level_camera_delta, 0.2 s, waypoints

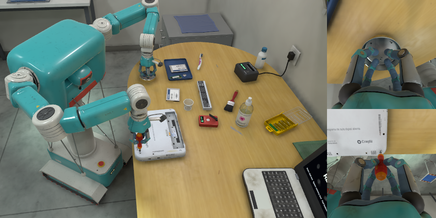R -70 796 655, -2 100 -1, -61 -2 -80, 17, tips 0 -16 122, 14 0 122, 0 14 122, -16 0 122. L -64 899 1207, 0 100 0, 16 0 -99, 22, tips 0 17 123, 18 0 123, 0 -18 123, -18 0 123. Base. Camera 1674, 2 69 72, 100 -3 0

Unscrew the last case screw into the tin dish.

R500502500500500500485t500523485i470509478m506464470r530510479 L500500500500500500499t500499500i500500500m500500500r500500500 B500500500
